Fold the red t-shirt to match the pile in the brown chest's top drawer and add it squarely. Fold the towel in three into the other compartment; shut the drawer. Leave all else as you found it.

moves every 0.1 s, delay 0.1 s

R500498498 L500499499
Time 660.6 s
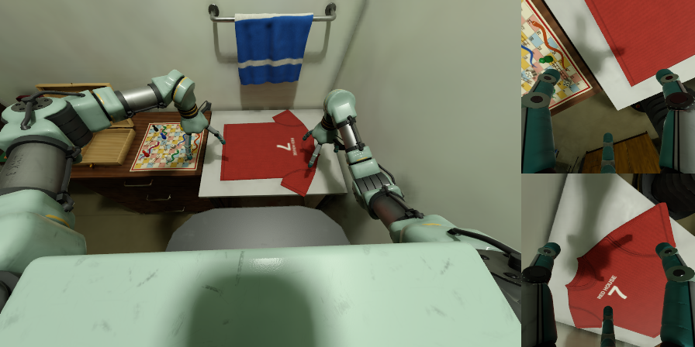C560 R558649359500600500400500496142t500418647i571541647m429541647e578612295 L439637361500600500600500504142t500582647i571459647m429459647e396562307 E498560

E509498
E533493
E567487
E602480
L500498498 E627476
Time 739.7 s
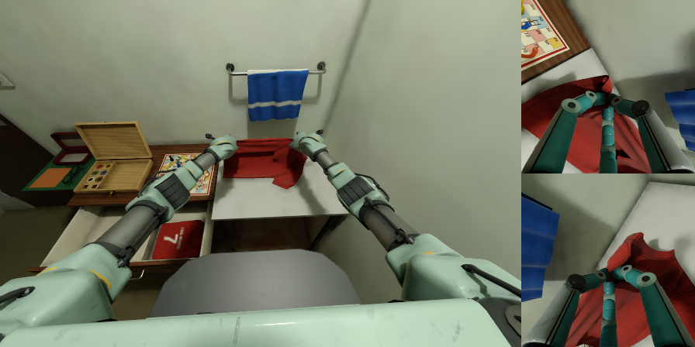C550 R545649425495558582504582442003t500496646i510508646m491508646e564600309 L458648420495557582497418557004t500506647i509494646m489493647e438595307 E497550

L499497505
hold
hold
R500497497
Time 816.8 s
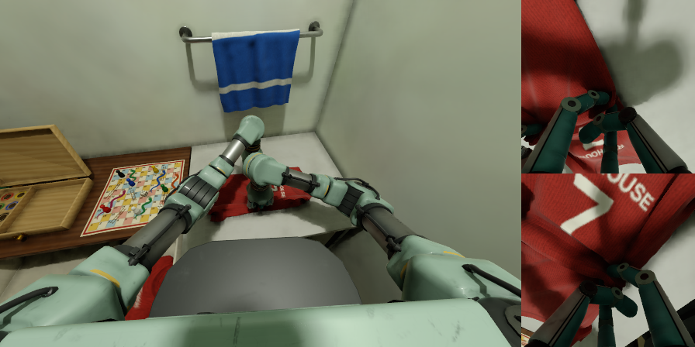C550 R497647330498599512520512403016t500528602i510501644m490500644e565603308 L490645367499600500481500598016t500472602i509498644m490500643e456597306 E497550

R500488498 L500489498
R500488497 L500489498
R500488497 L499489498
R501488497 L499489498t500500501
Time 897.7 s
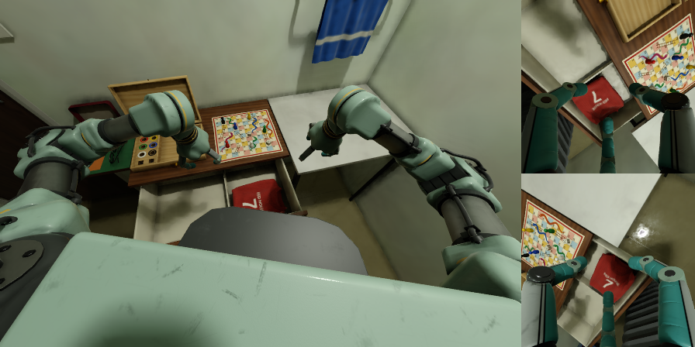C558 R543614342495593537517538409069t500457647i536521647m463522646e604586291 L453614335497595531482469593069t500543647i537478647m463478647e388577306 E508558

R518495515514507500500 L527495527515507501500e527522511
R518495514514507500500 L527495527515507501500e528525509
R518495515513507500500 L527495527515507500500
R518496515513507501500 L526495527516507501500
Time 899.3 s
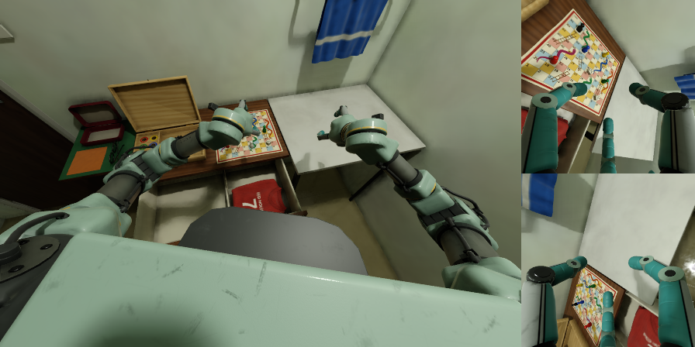C558 R565610364510558581492581442069t500457647i536521647m463521646e609601274 L485610372510558581507419558070t500543647i537478647m463479647e415600310 E508558

R506491520521501498500 L522491522521502497500
R504490521522500497500 L521490521522501497500
R503490522523500497500 L521490521522501497500
R503490522523500496500 L521491521523500497500
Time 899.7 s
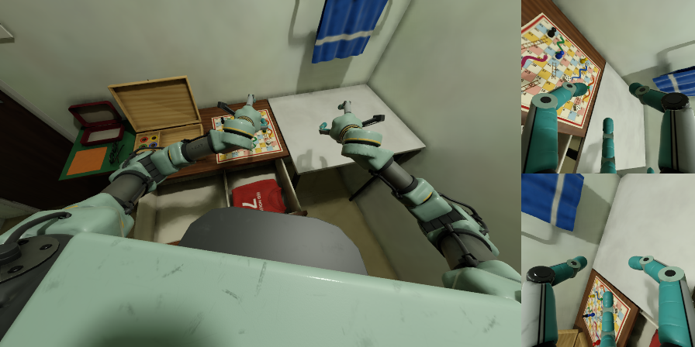C558 R567607371513539591494592462069t500457647i537521647m463521646e609604271 L492607379512539591506408539070t500543647i537478647m463479647e419601310 E508558

R504490522523500496500 L521491521523500497500
R504491522523500496500 L521491521523500497500
R503491522522500497500 L521490521523501497500
R503490522523500497500 L521490521523501497500
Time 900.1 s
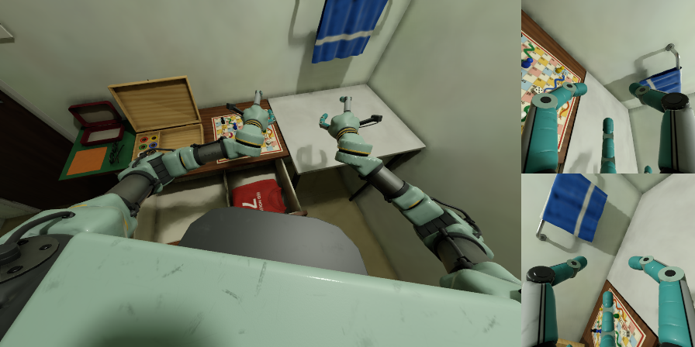C558 R568604378514516598497599484069t500457647i537521647m463521646e607607270 L499604387513516598502401516070t500543647i537478647m463479647e424603311 E508558

R503490522522500497500 L521490522522501497500
R503491522523500496500 L521490522522501496500
R503490522522500496500 L521490522522501497500
R504491522522500496500 L521491522523500497500
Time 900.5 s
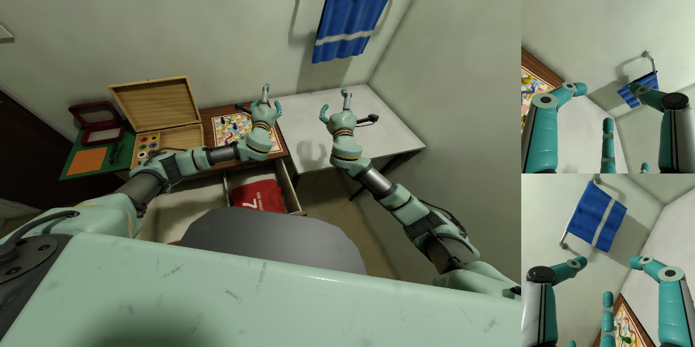C558 R570601386515492599500600508069t500457647i537521647m463521646e602611270 L505601394513492599499400492070t500543647i537478647m463479647e431603312 E508558

R504491523522500496500 L522491521523500497500
R504491523522500496500 L522491522522500497500
R503491523522499496500 L522490522522501497500
R502491522521499496500 L520490521521501497500
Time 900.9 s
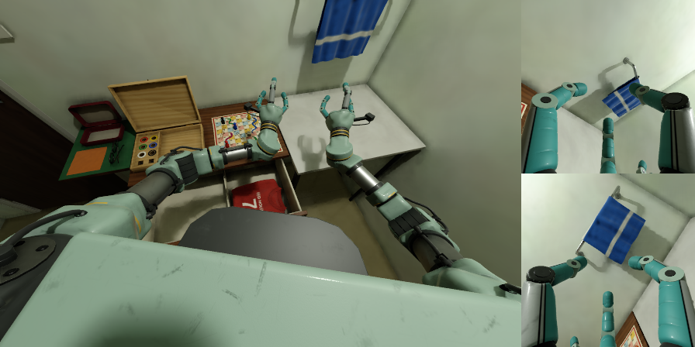C558 R572598393514469594504595531069t500457647i537521647m463521646e595613274 L512598401512469594496405469070t500543647i537478647m463479647e443603313 E508558

R500493515516499497500 L515492514516501498500
R498495508
hold
L500497499
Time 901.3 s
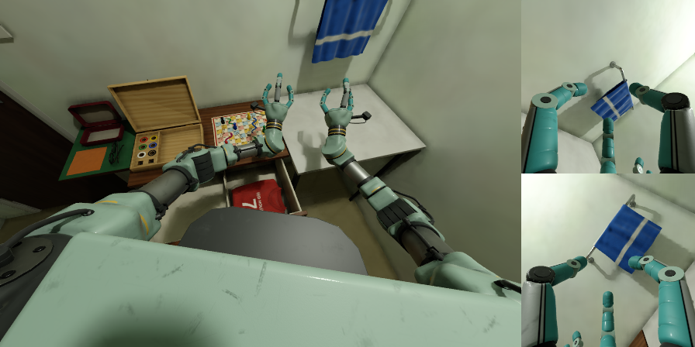C558 R572596397513456589506590543069t500457647i537521647m463521646e590612279 L516596405513456589494410457070t500543647i537478647m463479647e452602314 E508558

hold
hold
hold
B501495503
B502487508
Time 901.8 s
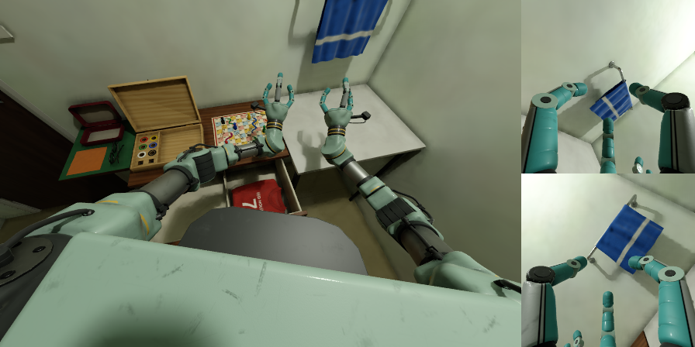C558 R572596397513456589506590544069t500457647i537521647m463521646e590612279 L516596405513456589494410456070t500543647i537478647m463479647e453602314 E508558

B504477514
B506467520
B508458525
B509451530
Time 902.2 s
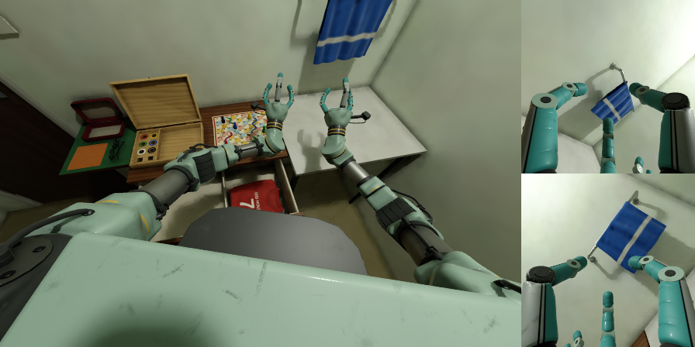C558 R572596397513456589506590544069t500457647i537521647m463521646e593612280 L517596405513456589494410456070t500543647i537478647m463479647e456601314 E508558

B510445533
B512440536
B513436539
B513434541
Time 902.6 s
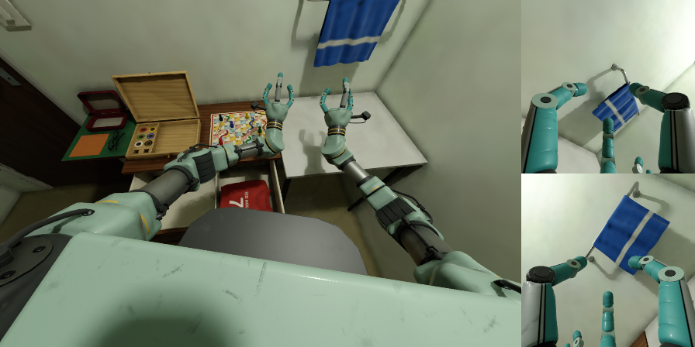C558 R572596397513456589506590544069t500457647i537521647m463521646e593612281 L516596405513456589494410456070t500543647i537478647m463479647e455602314 E508558

B513433541
B513434539
B512436538
B511441536
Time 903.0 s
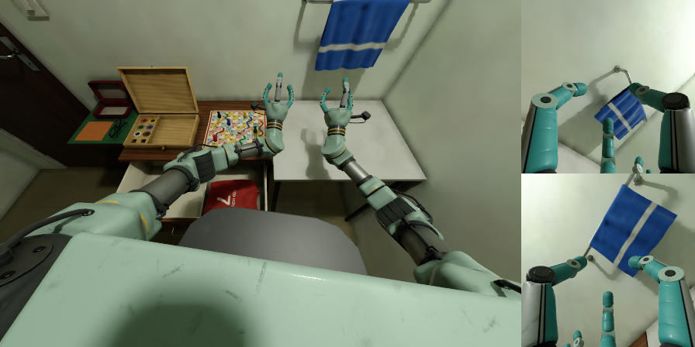C558 R571596397513456589506590544069t500457647i537521647m463521646e592612281 L516596405513456589494410456070t500543647i537478647m463479647e454601314 E508558

B511446533
B509453529
B507460524
B506469519
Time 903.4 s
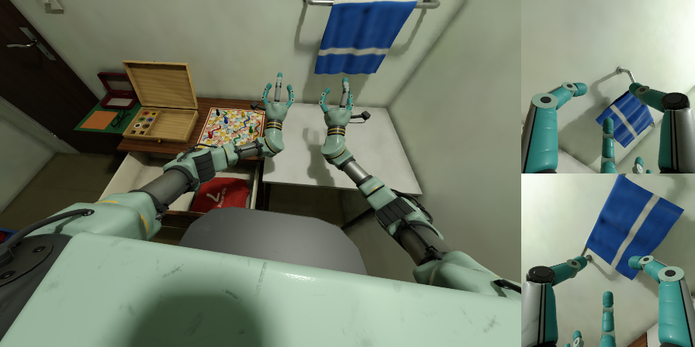C558 R571596397513456589506590543069t500457647i537521647m463521646e590612280 L515596405513456589494410456070t500543647i537478647m463479647e452602314 E508558

B504478513
B502488507
B502493502
B508488500
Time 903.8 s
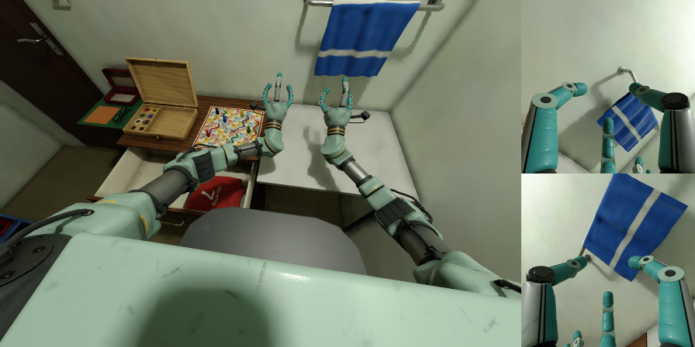C558 R571596397513456589506590544069t500457647i537521647m463521646e588612279 L515596405513456589494410456070t500543647i537478647m463479647e451602314 E508558

B515476500
B523464501
B529455500
B532450500
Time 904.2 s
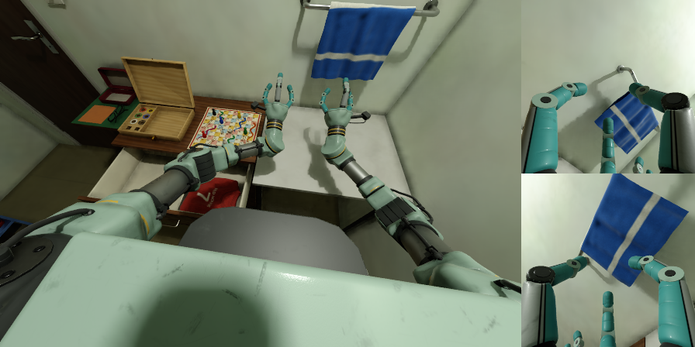C558 R573596398513456589506590544069t500457647i537521647m463521646e595612282 L517596406513456589493410456070t500543647i537478647m463479647e459601316 E508558

B532449500
B530453500
B525461500
B518472500
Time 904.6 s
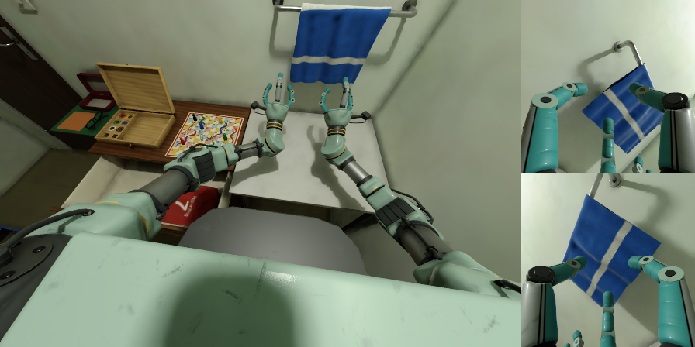C558 R571597397513456589505590543069t500457647i537521647m463521646e590612279 L515596405513456589494410457070t500543647i537478647m463479647e452602314 E508558

B509485500
hold
hold
hold
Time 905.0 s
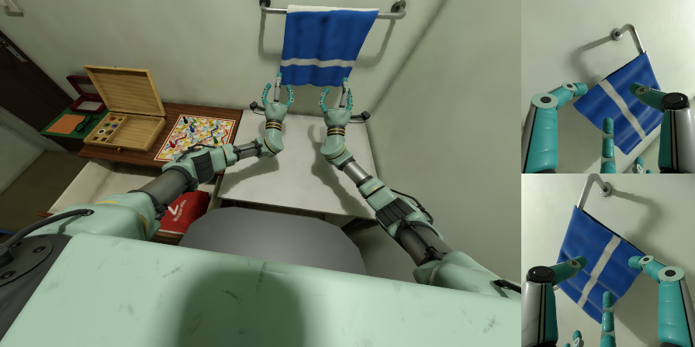C558 R570596396513456589506590544069t500457647i537521647m463521646e588612278 L514596404512456589494410456070t500543647i537478647m463479647e450602313 E508558

hold
hold
hold
hold
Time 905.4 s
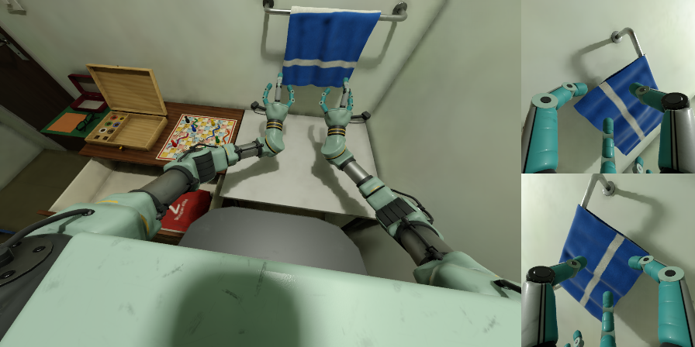C558 R572596397513456589506590543069t500457647i537521647m463521646e590612279 L516596405513456589494410456070t500543647i537478647m463479647e453602314 E508558

hold
hold
hold
hold
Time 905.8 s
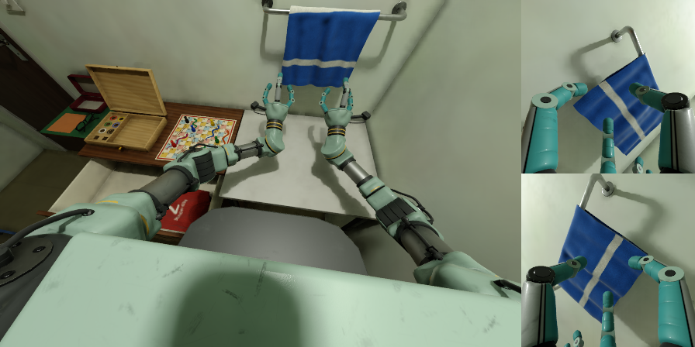C558 R572596397513456589506590544069t500457647i537521647m463521646e590612279 L516596405513456589494410456070t500543647i537478647m463479647e452602314 E508558

hold
hold
hold
R499501498 L499501498
R499508498e498508503 L499508498e503508500
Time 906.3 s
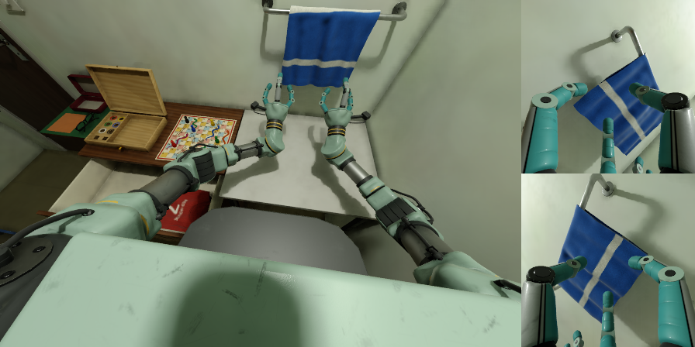C558 R572596397513456589506590544069t500457647i537521647m463521646e590612279 L516596405513456589494410456070t500543647i537478647m463479647e452602314 E508558

R499518499e498517503 L499518499e504518500
R499527499e497526503 L499527499e504526500
R499529499e497529503 L499530499e504530500
R499526499e498529502 L499527499e502528501
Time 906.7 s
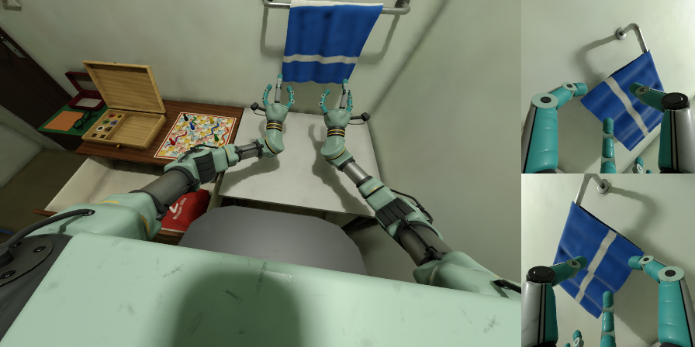C558 R572597397513456589506590543069t500457647i537521647m463521646e589612279 L516597405513456589494410456070t500543647i537478647m463479647e453602314 E508558

R499519499e499524502 L499519498e501523501
hold
hold
hold
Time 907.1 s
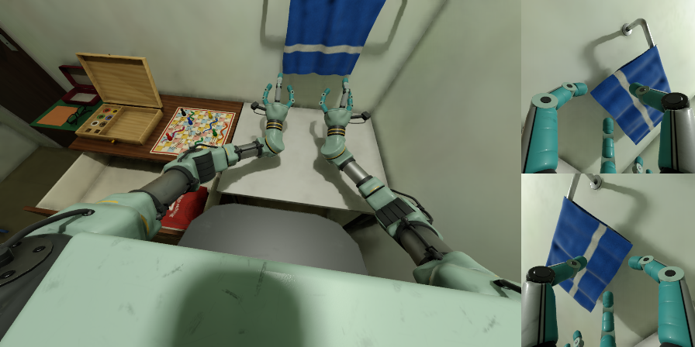C558 R572596397513456589506590543069t500457647i537521647m463521646e589612279 L516596405513456589494410456070t500543647i537478647m463479647e452601314 E508558

hold
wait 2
L499499499 E495493
E480472
E461446
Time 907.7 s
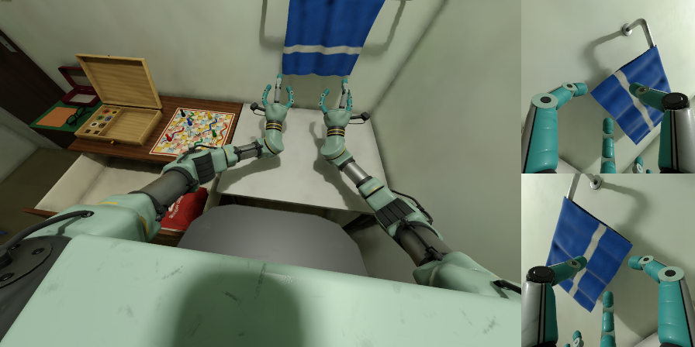C557 R568597398511456589505590544069t500457647i537521647m463521646e588613281 L512597405511456589495410456070t500543647i537478647m463479647e451602313 E507556

E449430
E453435
hold
hold
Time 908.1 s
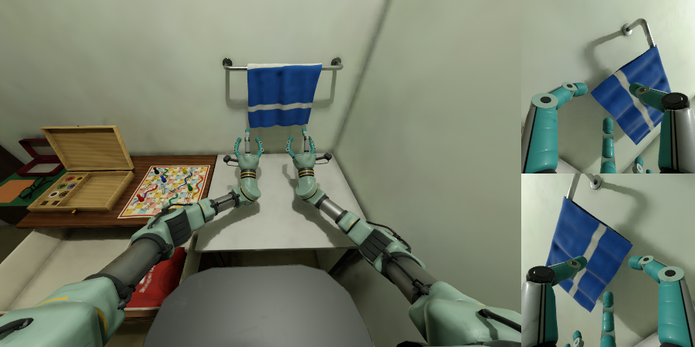C542 R535603405494456590497590544069t500457647i537521647m463521646e577619293 L479603401494456590503410456070t500543647i537478647m463479647e436608299 E496542

hold
hold
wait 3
R500500498 L499500499
R500505498e499506502 L499505499e503506501
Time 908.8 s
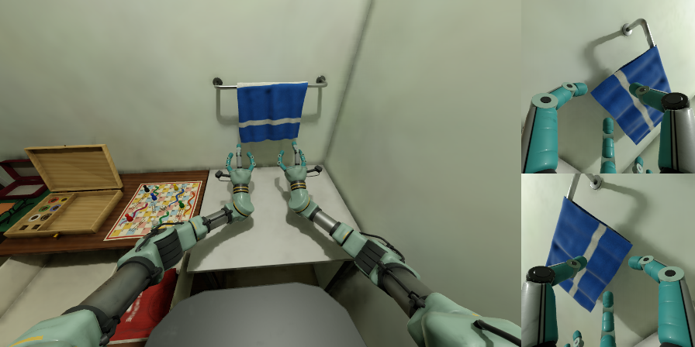C540 R532604405492456590496590544069t500457647i537521647m463521646e576619294 L476603400492456589504410456070t500543647i537478647m463479647e434609298 E495540

R500512498e499513502 L499512498e503513501
R500516499e498518502 L500517498e502518501
R499514499e498516502 L500514499e502516501
R499507499 L499507499
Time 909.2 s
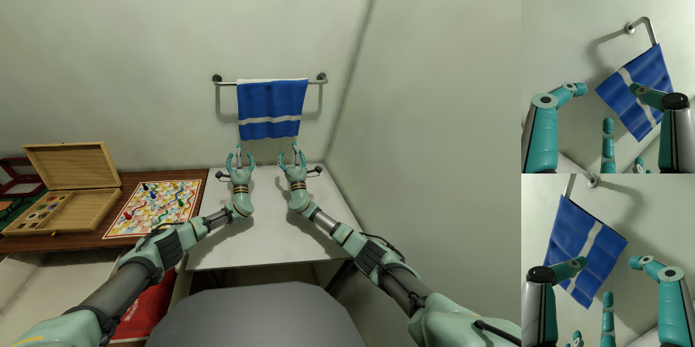C540 R532604405492456590496590544069t500457647i537521647m463521646e576619294 L476604400492456589504410456070t500543647i537478647m463479647e435609298 E495540

hold
hold
hold
hold
hold
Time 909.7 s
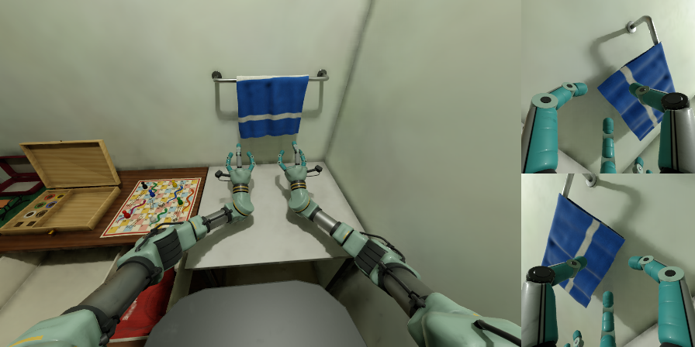C540 R532603405492456590496590544069t500457647i537521647m463521646e576619295 L476603400492456589504410456070t500543647i537478647m463479647e434609298 E495540

B503500500
B513501499
B525502499
R499501503 B533502499
B535502499
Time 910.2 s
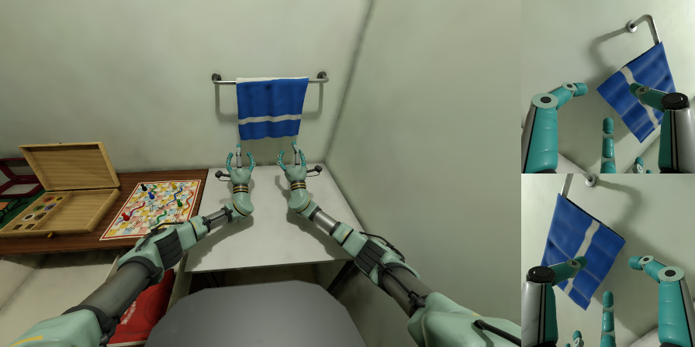C540 R532603406492456589496590544069t500457647i537521647m463521646e575619299 L475603402492456589504410456070t500543647i537478647m463479647e434609302 E495540

B529501498
B517501499
hold
hold
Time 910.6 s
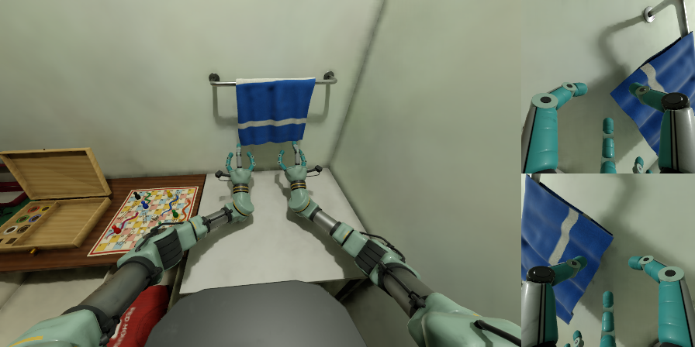C541 R532604404492457590496590543069t500457647i537521647m463521646e577619291 L476604399492456590504410457070t500543647i537478647m463479647e434609295 E495540

hold
hold
hold
hold
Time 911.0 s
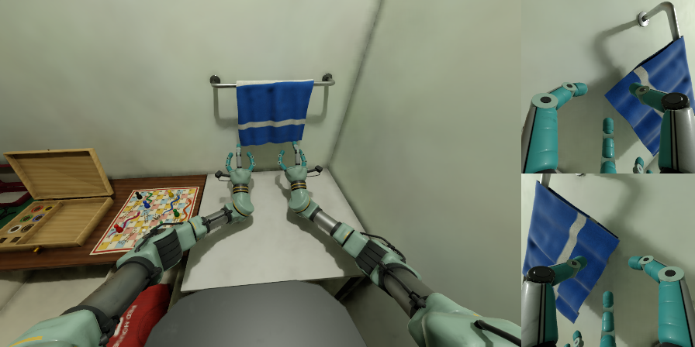C540 R532603406492456589496590544069t500457647i537521647m463521646e576619295 L476603401492456589504410456070t500543647i537478647m463479647e434609298 E495540

hold
hold
hold
hold
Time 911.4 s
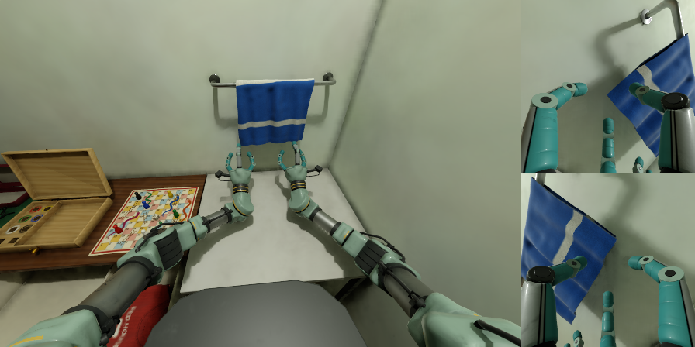C540 R532603405492456590496590544069t500457647i537521647m463521646e576619295 L476603400492456589504410456070t500543647i537478647m463479647e434609298 E495540

hold
hold
hold
Lt500499500i499501500m501500500
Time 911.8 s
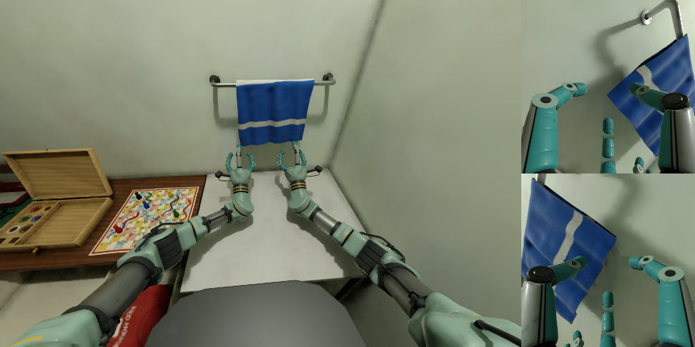C540 R532603405492456590496590544069t500457647i537521647m463521646e576619295 L476603400492456589504410456070t500543647i537478647m463479647e434609298 E495540

L502497500t500495500i496503500m504502500
L504497502501500500500
L507496504t500495500i495503500m504503500
L508496504t500496499i495503499m505503499
L508496504501500500500t500487497i484509495m516509495
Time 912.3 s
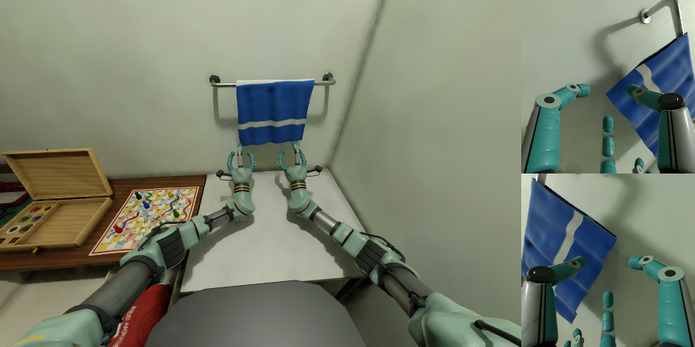C540 R532603405492456590496590544069t500457647i537521647m463521646e576619295 L477603402492455589504411455058t500537646i531482647m468482646e437608298 E495540

L508496504t500496499i495503499m505503499
L508496504502500500500t500503501i504498501m497498501
L508496504
L507496504
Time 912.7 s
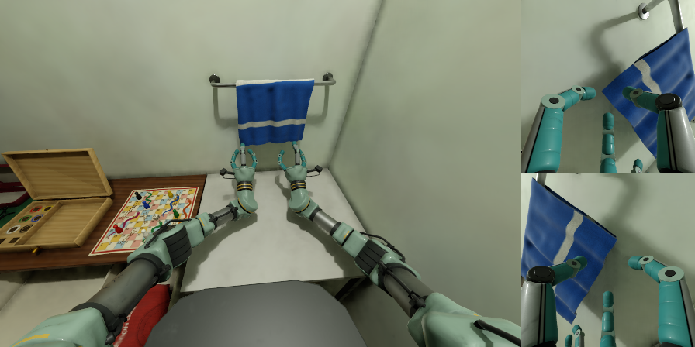C540 R532603405492456590496590544069t500457647i537521647m463521646e576619295 L480602403492454588504411454052t500535646i529483646m471483646e441607299 E495540

L507495505501500500500
L505496506
L502497507
L500498507
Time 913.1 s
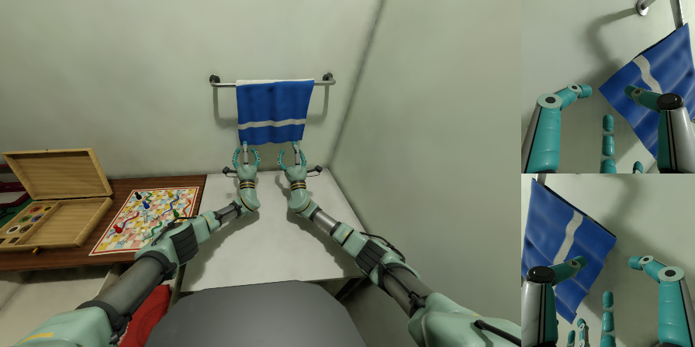C540 R532603405492456590496590544069t500457647i537521647m463521646e576619295 L482601406492453588504412453056t500536646i531482646m469482646e446605300 E495540

L498498508
L498497508
L498497508
L498497508
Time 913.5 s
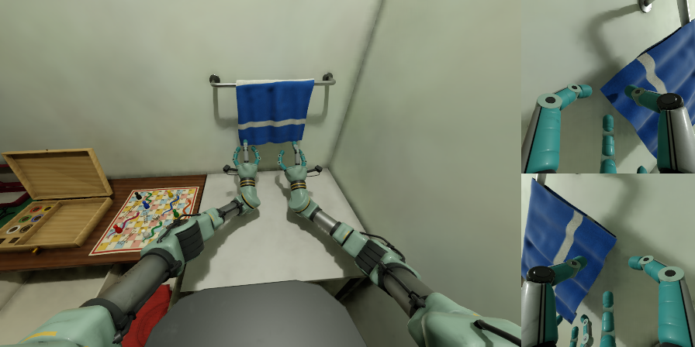C540 R532603405492456590496590544069t500457647i537521647m463521646e576619294 L482601409492453588504412453056t500536646i531482646m469482646e449604301 E495540

L499498508
L499498505
hold
hold
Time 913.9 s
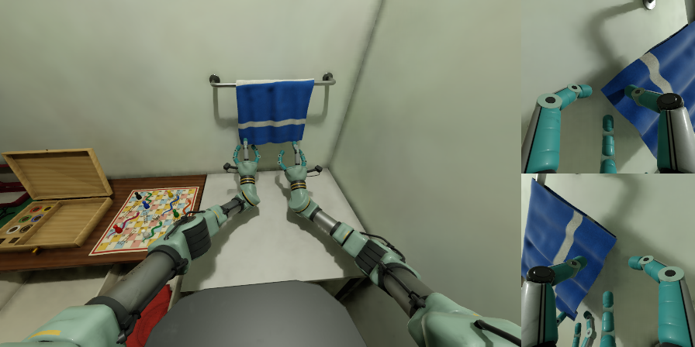C540 R532603405492456590496590544069t500457647i537521647m463521646e576619294 L482601411492453588504412453056t500536646i531482646m469482646e454602302 E495540

hold
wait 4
L498497498t500506500i505497500m494497500
L498496498
hold
